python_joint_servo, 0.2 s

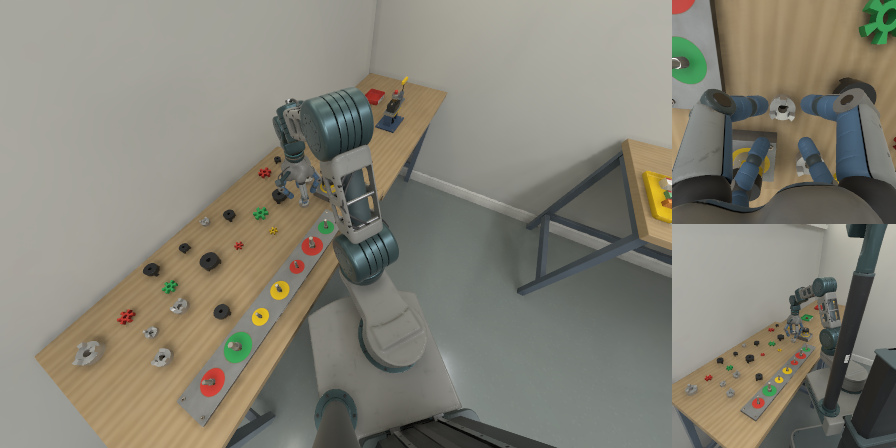R joints -12 -6 21 106 0 54 11, 581 152 69, 0 0 -100, 99 12 0, 59, tips 0 -38 158, 40 0 158, 0 40 158, -40 0 158. Torso joints 578. Base. Head -12 56. Camera 10 148 688, 54 -12 -83, -21 -98 0
arm.servo_j([-0.218, -0.098, 0.361, 1.847, 0.004, 0.935, 0.187])
arm.gripper.move(0.059)
arm.move_thumb(0.000, -0.038, 0.158)
arm.move_index(0.040, 0.000, 0.158)
arm.move_middle(0.000, 0.040, 0.158)
arm.move_ring(-0.040, 0.000, 0.158)
torso.move(0.578)
base.move(0.000, 0.000, 0.000)
head.move(-0.215, 0.979)

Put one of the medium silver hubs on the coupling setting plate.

arm.servo_j([-0.218, -0.098, 0.368, 1.846, 0.005, 0.932, 0.188])
arm.gripper.move(0.050)
arm.move_thumb(0.000, -0.033, 0.157)
arm.move_index(0.034, 0.000, 0.156)
arm.move_middle(0.000, 0.034, 0.156)
arm.move_ring(-0.034, 0.000, 0.156)
head.move(-0.212, 0.976)
